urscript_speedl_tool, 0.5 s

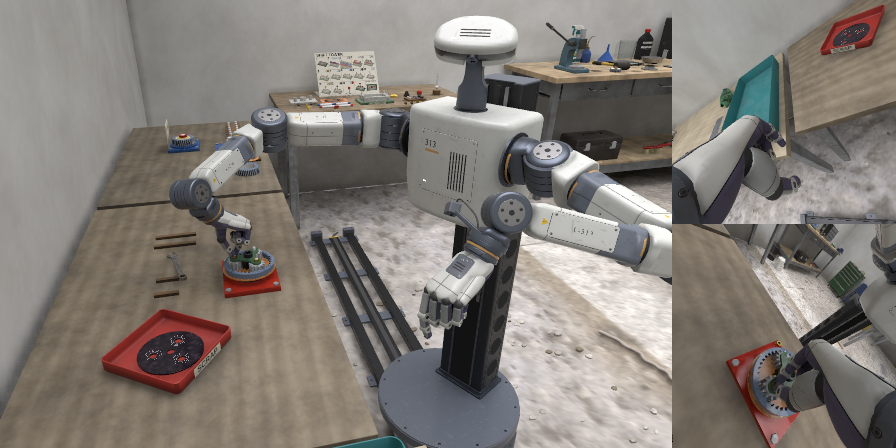R -264 623 1131, 0 100 1, 72 0 69, 0, tips 16 40 122, 17 52 123, 7 45 63, -10 42 56, -22 41 51. L 181 542 715, 0 100 0, 84 0 54, 32, tips 15 -14 124, 15 -79 126, 6 -43 74, -9 -40 66, -21 -39 60. Base. Camera 705, 0 44 90, 100 1 0

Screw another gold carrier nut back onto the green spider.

speedl(in_tool([-0.001, -0.002, 0.002, 0.01, 0.00, 2.10]), a=5) # right
rq_move(255) # right
set_thumb([0.000, 0.000, 0.000]) # right
set_index([0.000, 0.000, 0.000]) # right
set_middle([0.000, 0.000, 0.000]) # right
set_ring([0.000, 0.000, 0.000]) # right
set_little([0.000, 0.000, 0.000]) # right
speedl(in_tool([0.000, 0.000, 0.000, 0.00, 0.00, 0.00]), a=5) # left
rq_move(170) # left
set_thumb([0.000, 0.000, 0.000]) # left
set_index([0.000, 0.000, 0.000]) # left
set_middle([0.000, 0.000, 0.000]) # left
set_ring([0.000, 0.000, 0.000]) # left
set_little([0.000, 0.000, 0.000]) # left
set_base([0.000, 0.000, 0.000])
